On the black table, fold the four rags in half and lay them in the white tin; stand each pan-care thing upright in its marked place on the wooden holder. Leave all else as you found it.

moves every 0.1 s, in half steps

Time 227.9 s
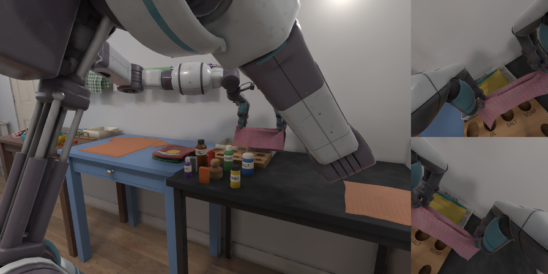C513 R584548503500600499543500590000t521541653i529559654m507556653e578542377 L543548524500600501456500410000t522456653i531440654m506440653e415491502

R441508531 L438508531e439498499
R439512530 L439512530e441498497
R441514528 L441516528e442500496
R449512525 L449512525e451498496
R456510521 L458510523
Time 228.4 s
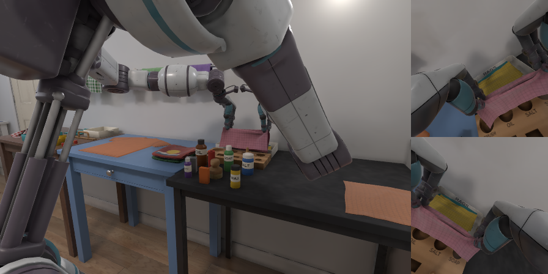C513 R570550510500600499543500590000t521541653i529559654m507556653e570543384 L528550531500600501456500410000t522456653i531440654m506440653e400491502

R469508514 L467510516499500501500
R477506511 L477508511
hold
R497502503 L497500503
L500500500
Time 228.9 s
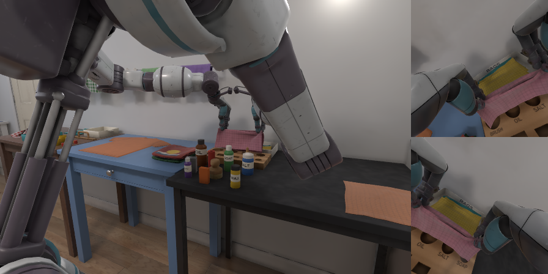C513 R564552514500600499543500590000t521541653i529559654m507556653e567544387 L522552535499600500456500410000t522456653i531440654m506440653e395491501

hold
hold
hold
hold
hold
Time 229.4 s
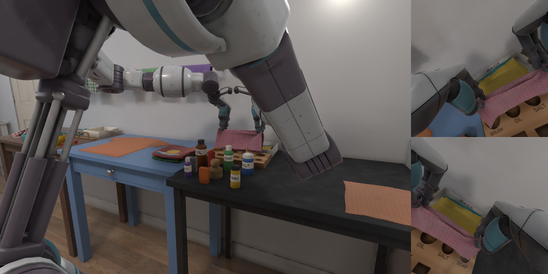C513 R564552514500600499543500590000t521541653i529559654m507556653e567544387 L522552535499600500456500410000t522456653i531440654m506440653e395491501

hold
hold
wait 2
R501502504 L501502504
R504506507501500499500 L504506507501500499500
R506510511 L506512511
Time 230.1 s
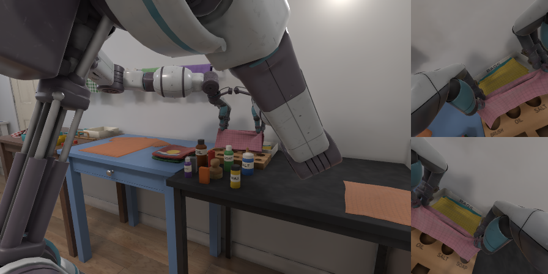C513 R564552514501600500543500590000t521541653i529559654m507556653e567544387 L522552536499600500456500410000t522456653i531440654m506440653e396491501

R507514516503500500500 L507514516501500499500
R510518521504500499500 L510516521504502499500
R511522525506500497500 L511520525506502497500
R511522525506500497500 L511522525506500497500
R511520525506500497500 L511522525504500496500
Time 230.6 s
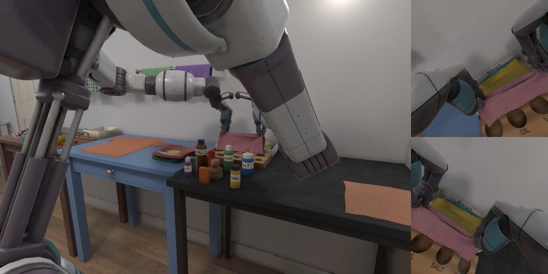C513 R566557519502600503543497590000t521541653i529559654m507556653e566544388 L525557540501600503455503411000t522456653i531440654m506440653e398494501

R511520525506500497500 L511522525506500497500e511506500
R513522524506500497500 L513522527506500497500e514506500
R514522525506500497500 L514520525507500496500e513510499
R514522525508500497500 L513522524507500496500e511514497
R513522524508500497500 L513522524507500496500e511514497
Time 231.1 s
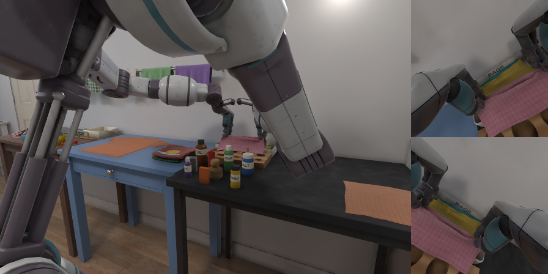C513 R570562526504600507543492590000t521541653i529559654m507556653e564544390 L528562547503600508455508411000t522456653i531440654m506440653e401496500

R513522524507500496500 L513522527507500496500e511514497
R511522525507500496500 L513522524507500496500e511514497
R511522525508500497500 L513522524507500496500
R511522525510500496500 L511522525508500497500
R514520525510500496500 L513520527510500496500
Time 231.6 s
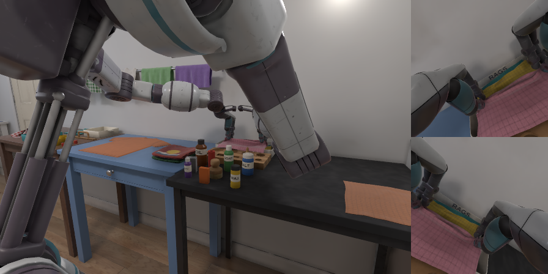C513 R574569534507599514543484589000t521541653i529559654m507556653e563545391 L532569555506599514455516412000t522456653i531440654m506440653e405500500

R514520525510500496500 L514518525510500496500
R516518527510500496500 L514518525508500494500
R513516527510500496500 L513518527510500493500
R513516527511500494500 L514518528511500494500
R514514528511500494500 L514514528511500494500e516512496
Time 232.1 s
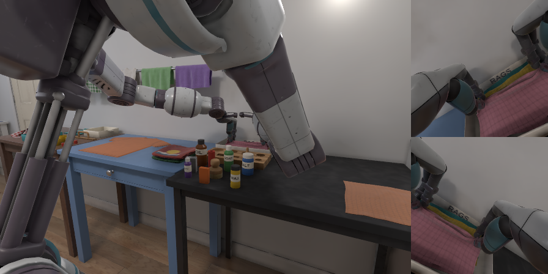C513 R577573541511597523542475587000t521541653i529559654m507556653e560545393 L536574563511597522456525414000t522455653i531440654m506440653e409505498

R513514527511500494500 L514512525511500494500e516510496
R511510523511500494500 L510510524511500494500e511512494
R508512517508500494500 L510510518508500494500e510514496
R508506514506500497500 L507506513507500496500
R507504510504500499500 L506504508
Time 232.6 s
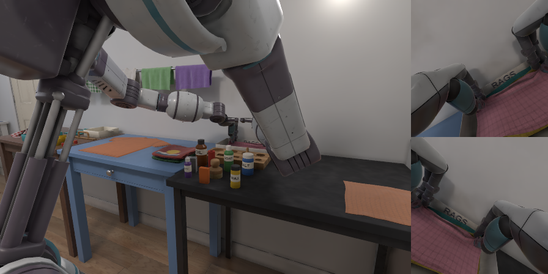C513 R580576547515594529541467585000t521541653i529559654m507556653e558545394 L539576569515594530457533416000t522455653i531440654m506440653e412507497

hold
R500502500 L500500503
hold
hold
L500500500
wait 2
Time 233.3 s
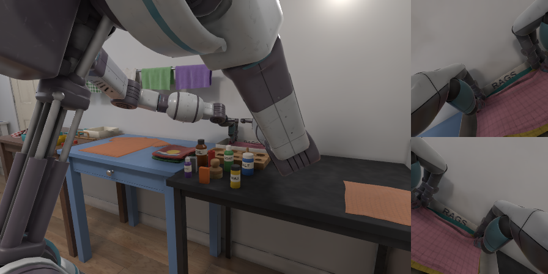C513 R581576548515594531541466585000t521541653i529559654m507556653e558545395 L539576569515594531457534416000t522455653i531440654m506440653e412508497

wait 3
Rm500499499
Rt501513496i500496498m499504500 Lt501488497i498505498m500499500
Rt500505499i500508501m499513501 Lt500498499i499493500m499490501
Rt500499500i500515502m499517502 Lt500504500i499486501m499487501
Rt501498501i500518502m500514502 Lt500507501i499489499m500486501
Rt501496501i500515500m500509501 Li500489500
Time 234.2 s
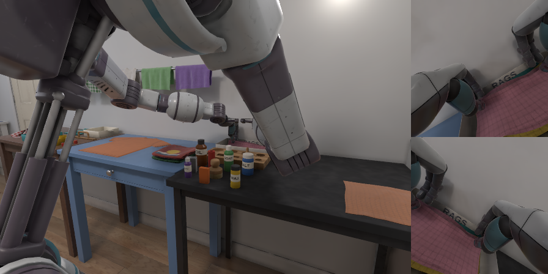C513 R581576548515594531541466585012t521541653i530574656m506574654e558545395 L539576569515594531457534416012t521459653i530427654m506426654e412508497

Ri500506499 Lt500503501i500495500
Li500498500m500499500
hold
Ri500499500
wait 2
R501492501503502500500 L501494501501500499500
R501484501504504499500 L501484501
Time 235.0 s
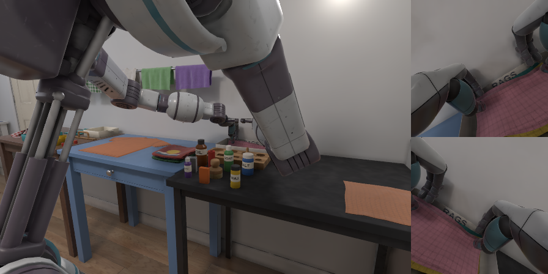C513 R581576548515594531541465584017t522539653i529576655m506576655e558545394 L539576569515594531457535416017t521461654i530424654m506423654e412508497

R500474503504504499500e504498499 L500474503501500499500
R499466501504502499500 L500468503501500499500
R500456500 L500460500501500499500
R499450496 L500452494e490476507
R499444490499500501500 L497450492e490470510
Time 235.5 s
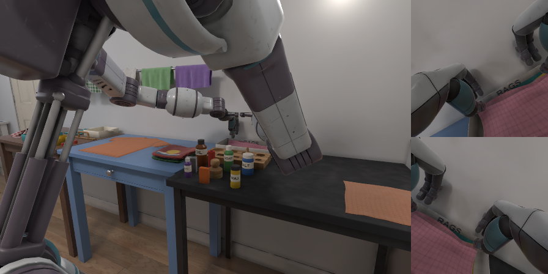C513 R581566548517593534542462583017t522539653i529576655m506577655e560543395 L539566569517593532458536417017t521461654i530424654m506423654e410504498

R501448482496500501500 L496450487497500503500
R503456472494500503500 L496456479494502503500
R504458467493500504500t500499500i500502500m500501500 L497456472493502504500t500501499i500498500m500499500
R504464462489500506500 L494462466492502506500
R506466458489500506500 L494468463489502506500t500501500
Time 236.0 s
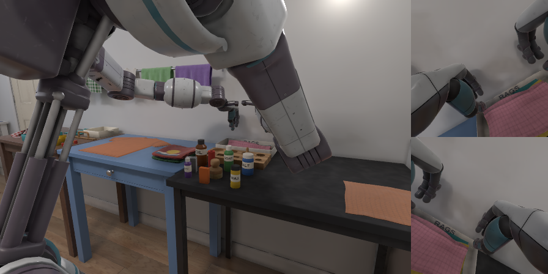C513 R582554541514595529543468584018t522539653i529577655m506577655e565542392 L538555563514595528456532416018t521461653i530423654m506423654e407498500

R506472455489500506500t500496500i500504500m500504500 L494472460489502506500t500504500i500497500m500497500
R506478452486500506500t500499500i500501500m500501500 L494474458489504506500t500503500e492476506
R507482451486500506500t500496500i500503500m500504500 L493478456489504506500t500505500i500495500m500495500e492476506
R507482451487500507500t500499500i500501500m500501500 L493480456487504507500t500501500i500498500m500498500e494480506
R507490453487500507500t500496500i500504500m500504500 L494488460489502508500t500504500i500496500m500496500e499486504
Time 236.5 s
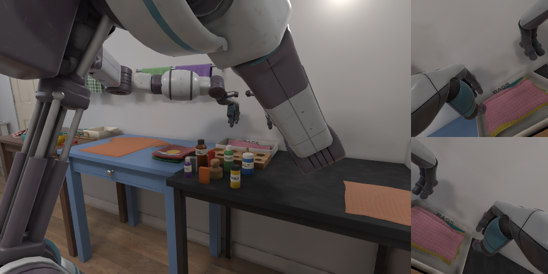C513 R583548528510598519544479587025t521535653i530581655m506581655e570541387 L536549552510598518453521415028t521466653i530418654m506418654e404493502

R506492463489500506500t500499500i500501500m500501500 L496490467492502506500t500502500i500499500m500498500e499488504
R504494473493500504500t500496500i500503500m500504500e516492490 L497494475493502504500t500505500i500495500m500495500
R503498480494500503500t500494500i500506500m500506500 L497498483494502503500t500505500m500496500
L500494492496500501500i500496500
L499500496
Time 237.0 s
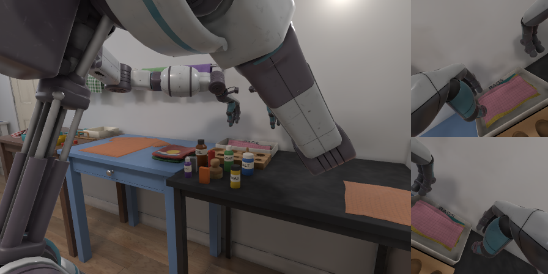C513 R584547521507599513545485588038t521529654i530587655m506587655e574540384 L535547545507599513451515414039t521472653i530413654m506412654e403490502

L500500500m500499500
hold
R501500499t500504500i500497500m500498500 Lt500502500i500498500m500498500
R510500490499502501500t500508500i500494500m500495500 L501498496t500505500i500495500m500495500
R518502482m500495500 L501498490t500508500i500492500m500492500
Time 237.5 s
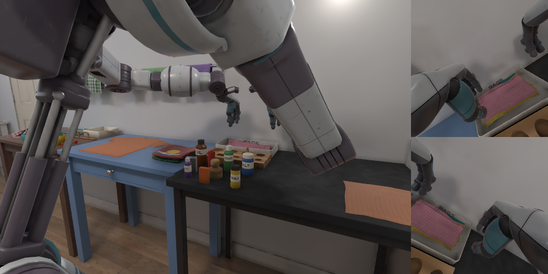C513 R584547520506599512545486588034t521531654i530585655m506586655e574540384 L535547545507599512451514414044t521474653i530410654m506410655e404490502

R530506470496504501500i500495500m500495500 L501498484499500501500t501510500i500490500m500490500
R540508460496506501500t500502499i500497499m500499499 L500500480
R548508449494508503500t501507498i500495499m500497499 L503498475499500501500
R552512439493508504500t500500499i500499500m500499500 L501498470497500503500t500502500
R557514432493510504500t500503500i500498500m500498500 L503496469496500501500
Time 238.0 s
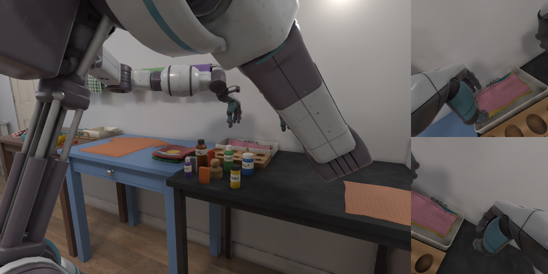C513 R595549508505600508550491586021t522539652i530579654m506581654e578541376 L536546539506599511451513414063t522484653i530400654m506400655e404491502

R555516431494510503500t500505499i500496499m500498500 L503496469496500501500
R551518429494510503500t500508498i500495498m500498499e527504445 L501496467497502503500
R548516429493512504500t499496501i500503501m500500501 L501496467497502503500
R545520426493512504500m500501501 L503496469497500503500
R542520426496512504500 L503496469496500501500
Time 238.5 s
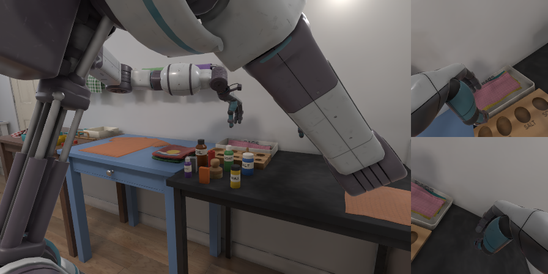C513 R608553489502600503559497581021t521539653i530579655m506580655e584543361 L536545531505600508450509414064t521484653i530400654m506400655e405491502

R540524424496512504500 L501496470496500501500
R535522422494512503500 L501498467497500503500e507494501
R531524421494512503500 L501498467497500503500
R530526419496514501500 L503496469497500503500
R524530419496514501500 L503498469494500503500
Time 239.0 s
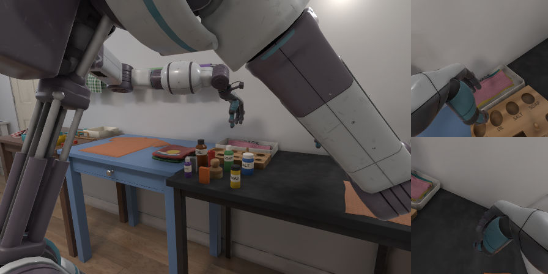C513 R616559470499600500567501574024t521536653i530580655m506580655e586546343 L537544523503600506450507414064t521484653i530400654m506400655e406491502

R520530421497514503500 L503496469
R516530419496514504500 L503496469497500503500
R511534418496514504500 L501496467497500503500
R508534418497514503500e497504424 L503496469497500503500
R507534419497512500500 L503498469496500501500e508496503
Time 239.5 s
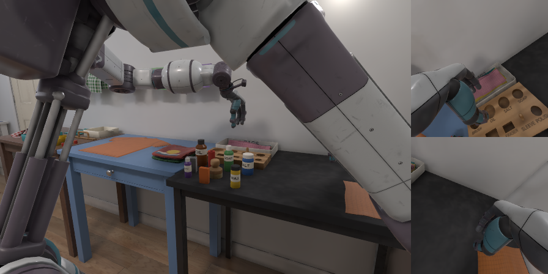C513 R621567449496600498576504565024t521536653i530580655m506580655e585549323 L537544515501600503450503413064t521484653i530400654m506400655e408491502

R503528429497512500500 L503498472496500501500
R500524443499510501500 L501496479
R497520458499508501500 L499500484499500501500
R499514470499506501500 L499500490499500501500
R499508484 L500500494
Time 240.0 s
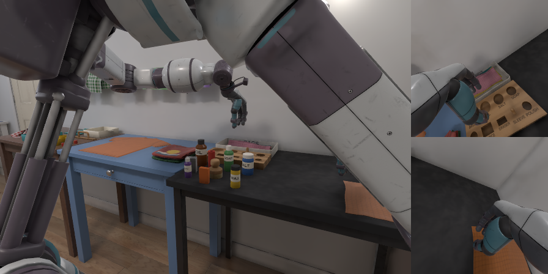C513 R621574432496600497582505557024t521536653i530580655m506580655e583550309 L537543508500600501450501413064t521484653i530400654m506400655e409491502

R500504494
hold
hold
R497500492
R494500483
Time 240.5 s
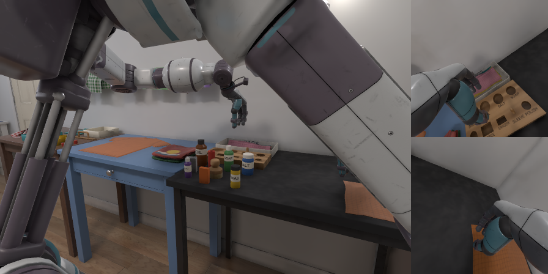C513 R621574431495600497582506557024t521536653i530580655m506580655e582550308 L538543508500600500450500413064t521484653i530400654m506400655e409491502

R493502470
R492502463
R489506452
R486510443
R484518442
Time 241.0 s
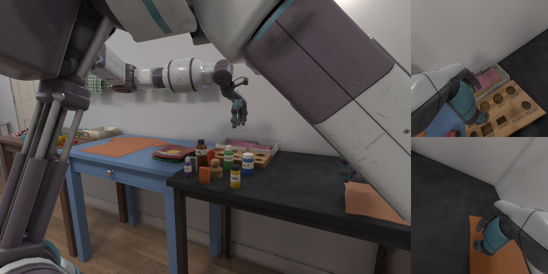C513 R618575422496600497582505557024t521536653i530580655m506580655e580548296 L538543508500600500450500413064t521484653i530400654m506400655e409491502

R486522446
R487528459
R490530473
R493528487
R497522494499500499500
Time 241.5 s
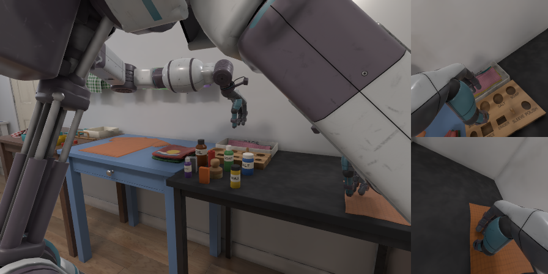C513 R615582411495600497582505557024t521536653i530580655m506580655e576548286 L537543508500600500450500413064t521484653i530400654m506400655e409491502

R500512497
R499506499
hold
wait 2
R500502500
R500504500
